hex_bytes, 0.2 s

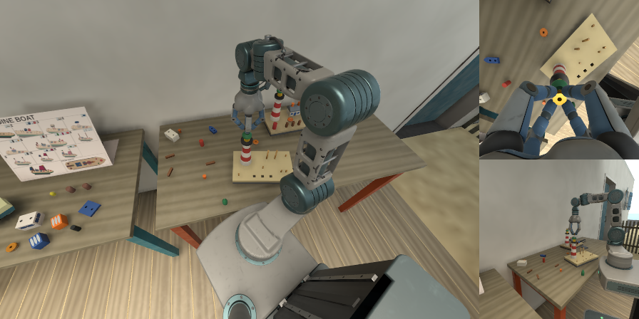R 31 476 508, 0 100 -1, -1 -1 -100, 20, tips 0 -19 157, 20 0 157, 0 20 157, -19 0 157. Base. Head -35 54. Camera 753, 0 81 58, 100 0 0

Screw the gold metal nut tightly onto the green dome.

8017FD83B800800800F82800800800800800800800800800800800800800800800800800
